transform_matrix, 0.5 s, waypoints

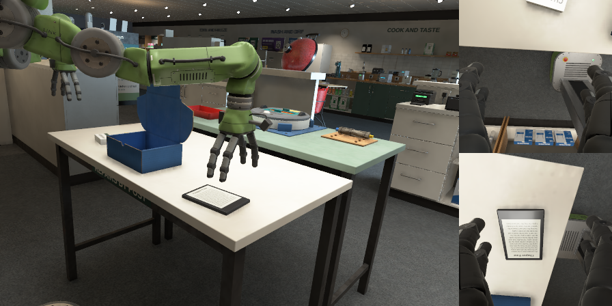R 403 -437 128, 0 0 -100, -99 -13 0, 126, tips 18 -72 147, 18 72 147, -18 72 147, -18 -72 147. L 344 404 205, 0 0 -100, 0 -100 0, 126, tips 18 74 147, 18 -74 147, -18 -74 147, -18 74 147. Base. Camera -185 -928 389, 73 63 -28, 67 -74 7
right matrix: 0.128 -0.992 -0.001 0.403 -0.992 -0.128 0.004 -0.437 -0.004 0.000 -1.000 0.128; gripper: 0.126; thumb: 0.018 -0.072 0.147; index: 0.018 0.072 0.147; middle: -0.018 0.072 0.147; ring: -0.018 -0.072 0.147
left matrix: 1.000 0.000 -0.001 0.344 0.000 -1.000 -0.001 0.404 -0.001 0.001 -1.000 0.205; gripper: 0.126; thumb: 0.018 0.074 0.147; index: 0.018 -0.074 0.147; middle: -0.018 -0.074 0.147; ring: -0.018 0.074 0.147
base: 0.000 0.000 0.000

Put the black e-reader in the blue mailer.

right matrix: 0.125 -0.992 -0.003 0.403 -0.992 -0.125 0.006 -0.437 -0.006 0.002 -1.000 0.127; thumb: 0.018 -0.073 0.147; index: 0.018 0.073 0.147; middle: -0.018 0.073 0.147
left matrix: 1.000 -0.001 -0.001 0.344 -0.001 -1.000 0.001 0.403 -0.001 -0.001 -1.000 0.205
base: 0.032 0.078 -0.035
